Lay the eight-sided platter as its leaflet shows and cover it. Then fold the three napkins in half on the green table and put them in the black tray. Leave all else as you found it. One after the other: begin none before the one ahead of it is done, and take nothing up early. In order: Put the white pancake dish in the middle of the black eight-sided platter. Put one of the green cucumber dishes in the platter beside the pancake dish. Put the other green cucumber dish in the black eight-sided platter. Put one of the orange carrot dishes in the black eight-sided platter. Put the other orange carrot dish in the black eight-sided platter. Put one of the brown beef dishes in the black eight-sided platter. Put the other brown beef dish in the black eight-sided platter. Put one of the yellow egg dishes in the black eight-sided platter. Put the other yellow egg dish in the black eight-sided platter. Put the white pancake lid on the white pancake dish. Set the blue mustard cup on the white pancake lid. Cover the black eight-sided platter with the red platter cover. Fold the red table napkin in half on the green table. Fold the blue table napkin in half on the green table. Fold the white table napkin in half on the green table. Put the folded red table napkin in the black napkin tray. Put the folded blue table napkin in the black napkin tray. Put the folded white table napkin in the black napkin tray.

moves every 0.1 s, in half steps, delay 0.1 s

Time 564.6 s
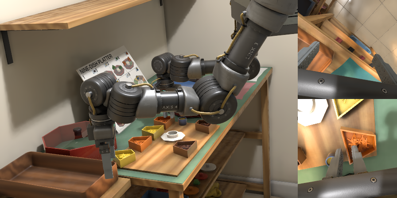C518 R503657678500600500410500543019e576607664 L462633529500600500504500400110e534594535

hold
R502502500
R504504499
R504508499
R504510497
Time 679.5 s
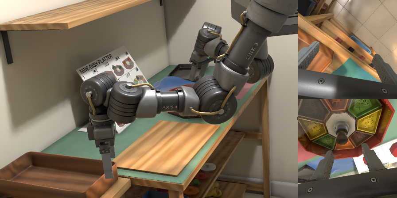C518 R535633725470591530431501427058e588607653 L462633529500600500504500400110e534594536

R473474403490510499500e601468552
R469486399484516498500
R468496396479520497500
R466502394477524497500
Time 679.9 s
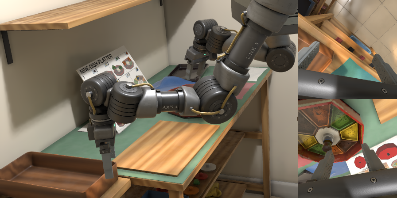C518 R530627705474593525426498433058e610601664 L462633529500600500504500400110e534594535

R464504392478524499500
R464504392476524500500
R463504390476524502500
R463504390476526502500
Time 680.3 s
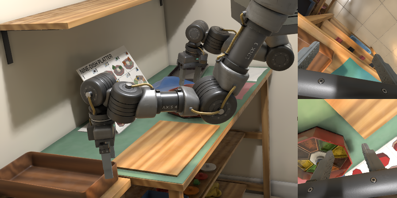C518 R524628684479597515416490447058e607601666 L462633529500600500504500400110e534594535

R466504394476526502500
R464504394476526504500
R462504392477524506500
R464504394477524506500
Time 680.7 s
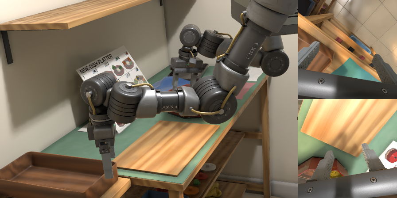C518 R518629664480598504408483463058e600604657 L462633529500600500504500400110e534594535

R464504394477524507500
R464504394477526507500
R464502394477526509500
R462502396477524511500
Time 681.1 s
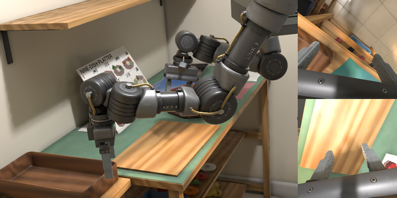C518 R510630640475597492404474486058e595605649 L462633529500600500504500400110e534594535

R466504404479522511500
R469502414483520509500
R476500437487516508500
R484502460491510505500
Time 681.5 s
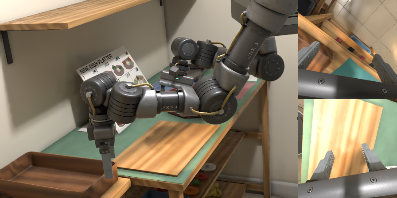C518 R503631620467593483406467506058e591606650 L462633529500600500504500400110e534594535

R493502479
hold
hold
hold
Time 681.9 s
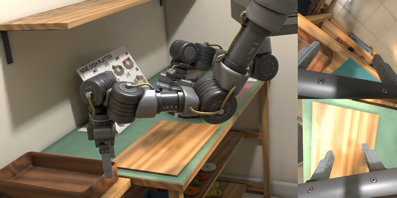C518 R500631615464591481407466512058e588607653 L462633529500600500504500400110e534594535

hold
hold
L498502500500504502500
L496504499501510508500
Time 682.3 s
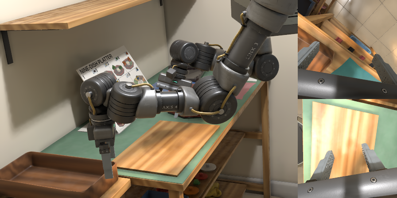C518 R500631615464591481407465512058e588607653 L462633529500600500504500400110e534594535

L493508497502520512500e517512491
L492512499502528516500e526516486
L494512501501536520500e534520485
L507510509497544519500e545522489
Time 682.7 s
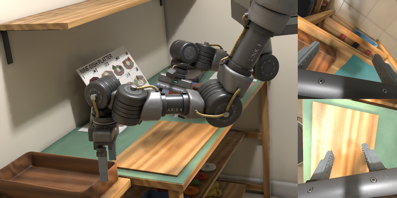C518 R500631615464591481407465512058e588607653 L461635529491600502488501401110e537596534

L523508519490552514500e555526492
L537506531488560512500e564528493
L545506542488564514500e572528493
R500498500 L550502549488568514500e576524495
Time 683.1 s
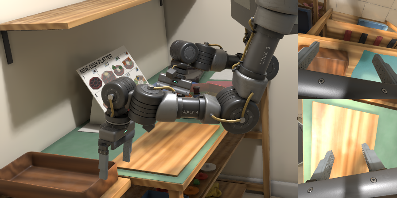C518 R500631615464591481407466511058e588607653 L466636533481598501452492413110e547601532

L555500557488570514500e578522494
L560496562490572516500e578520494
L562494566490570516500e578516496
L565490567492568515500e574510495
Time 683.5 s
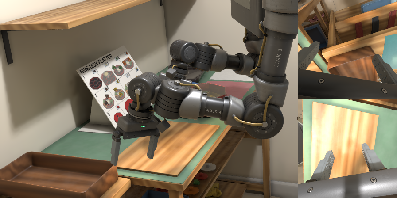C518 R500631615464591481407466511058e588607653 L476636544473596504421481442110e563606531

L564488565494562515500e572506495
L561488560496554513500e564504499
L556488552498548512500e557504500
L547486542499540510500e546502499
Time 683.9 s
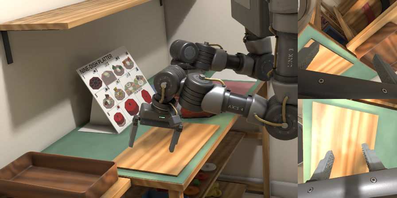C518 R500631615464591481407465512058e588607653 L489634557467593513407469481110e578607529

L537488531499530508500e536500501
L526492522499520506500e525498502
L512498512e512498502
Le504500501
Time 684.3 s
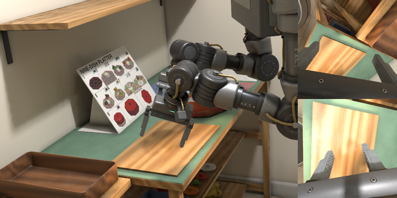C518 R501631615464591481407465512058e588607653 L497631564464591520407463504110e585607529

L500500500
hold
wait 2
B500500504
B500500511
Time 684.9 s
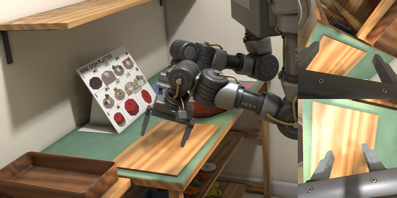C518 R500631615464591481407465511058e588607653 L497631564464591520407463504110e586607529

B500500521
L500500498 B500500530
R500500498 B500500538
B500500546
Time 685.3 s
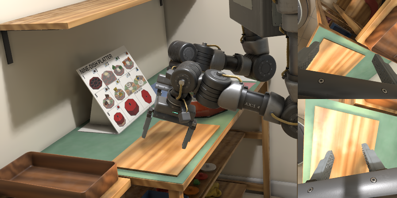C518 R499631610465591479406465507058e585607652 L499631559463591518407463499110e589607529

B500500554
B500500561
R500500498 L502500498 B500500566
B500500572
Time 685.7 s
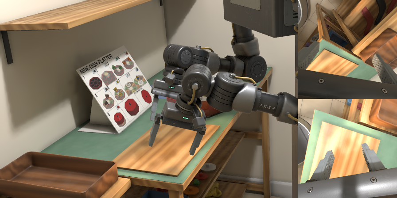C518 R497631595468591474406465493058e575607650 L504631545461591513408463485110e598607528

B500500577
B500500581
B500500583
B500500585
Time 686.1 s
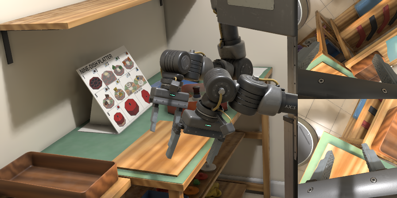C518 R498631573475591468410465472058e562607644 L516632526459591504414463466110e612607531

B500500586
B500500587
B500500585
B500500583
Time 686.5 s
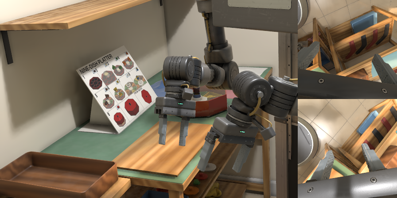C518 R505631549483591463420466451058e550607634 L534632508460591494425463445110e626607536

B500500581
B500500578
B500500573
B500500566
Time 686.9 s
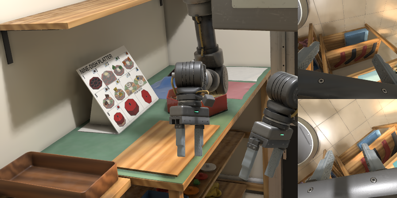C518 R516631531491591460432466436058e541607622 L552632497462591486438463431110e637607544

B500500560
B500500553
B500500546
B500500539
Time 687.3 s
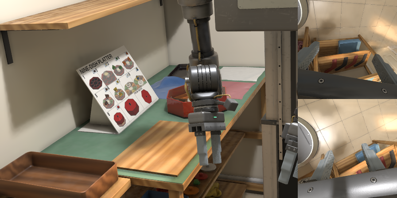C518 R529631516500591459446465423058e536607611 L572632490466591478453463420110e644607552

B500500530
R498500501 L497500499 B500500521
B500500511
B499500503
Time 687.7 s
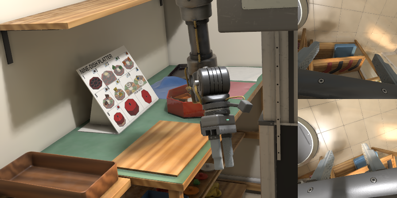C518 R536631511503591459453465419058e534607606 L581632488468591475460463416110e648607557

B495500500
B488500499
R500498504 B480500499
B473500499
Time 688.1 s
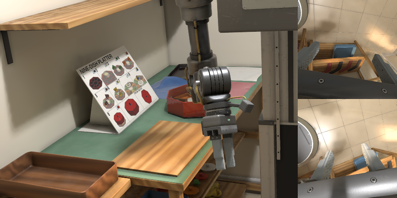C518 R537631511504591460454466418058e535607607 L582632489468591475461463415110e648607559

B467500499
B461500499
B455500499
B449500499
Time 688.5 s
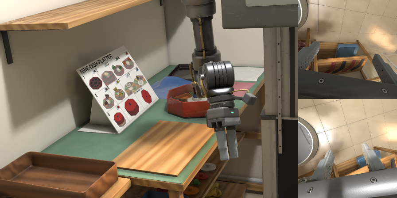C518 R541631522504591459454466418058e540607620 L586632500468591475461463416110e653607571

B444500499
B439500499
B435500499
B432500499
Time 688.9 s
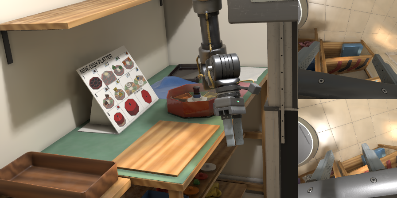C518 R549631546504591460454466418058e548607642 L594632523468591475461463416110e661607592

B429500499
B426500499
B425500498
B423500498
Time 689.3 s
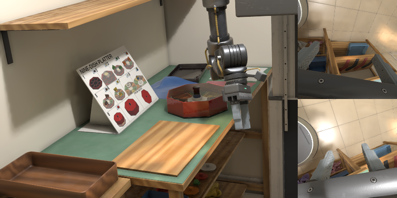C518 R559631573503591459454466418058e558607669 L604632551468591475461463416110e671607620

B423500498
B423500499
B425500499
L499500498 B426500499
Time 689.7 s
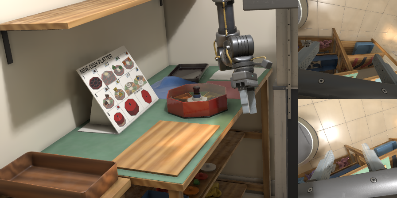C518 R570631604503591459453465419058e569607699 L615631581468591475460463416110e682607649

B429500498
B432500498
B434500499
B439500499
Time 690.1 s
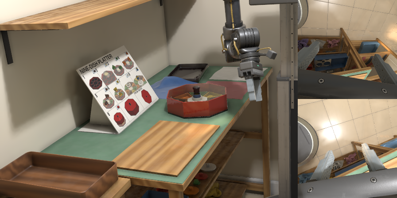C518 R580631632503591459453465419058e579607727 L625631609468591475460463416110e692607677

B443500499
B449500499
B455500499
B461500499
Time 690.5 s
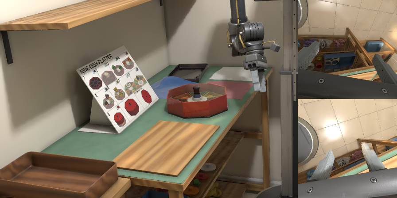C518 R588631655503591459453465419058e588607750 L633631632467591475460463416110e701607699

R500502496500500500500 B467500499
B474500500
B481500500
B488500500
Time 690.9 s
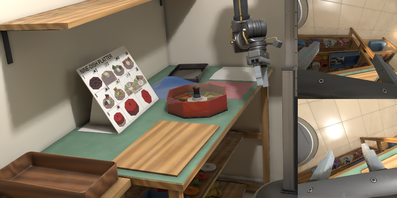C518 R593631668503591459453465419058e593607763 L638631645467591475460463416110e706607712

B494500500
B498500497
B500500492
B501500484
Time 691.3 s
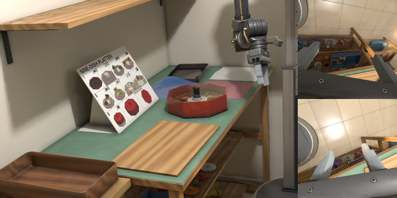C518 R594631671503591459452465419058e594607767 L639631648467591475459463416110e707607715

B500500476
B500500468
R498500501 L498500501500502500500 B500500462
B500500455
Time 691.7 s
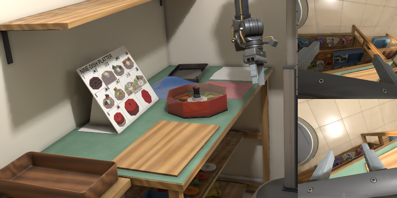C518 R590631675500591459447465422058e595607770 L633631649466591478454463419110e704607712

R498500501 B500500449
B500500443
B500500438
B500500433
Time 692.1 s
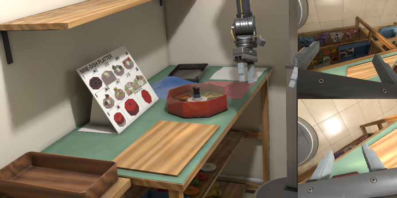C518 R579631685494591459437465431058e599607779 L619632653463591483442463427110e698607706

L499498501 B500500427
B500500424
R499500502500502500500 B500500420
B500500417
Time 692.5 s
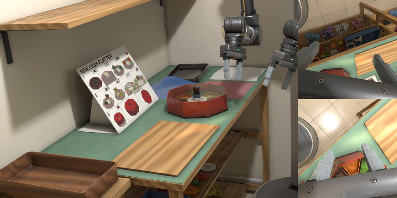C518 R568631702486591461424465445058e607607790 L600631663460591491429463440110e689607698

B500500415
B500500414
B500500412
B500500411
